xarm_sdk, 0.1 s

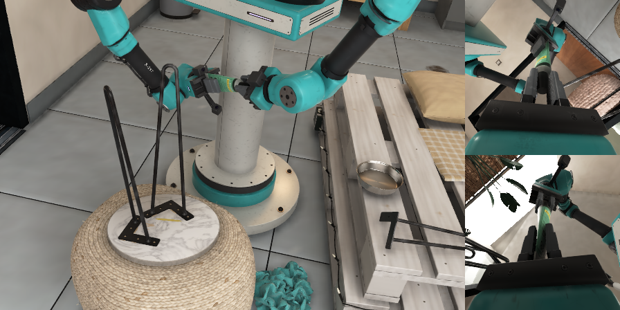R 311 113 632, 29 88 37, -95 23 20, 14. L 338 214 674, -23 -91 -35, 80 3 -60, 20. Camera 1239 767 1221, -68 -43 -59, -58 81 9
right.set_servo_cartesian([311.0, 112.6, 632.2, 28.1, 65.1, 102.2])
right.set_gripper_position(129)
left.set_servo_cartesian([338.2, 213.8, 673.8, -120.4, 45.8, 142.8])
left.set_gripper_position(177)

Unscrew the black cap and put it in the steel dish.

right.set_servo_cartesian([310.9, 112.5, 632.2, 21.1, 66.5, 94.3])
right.set_gripper_position(102)
left.set_servo_cartesian([338.2, 213.4, 673.7, -112.4, 22.8, 156.6])
left.set_gripper_position(123)
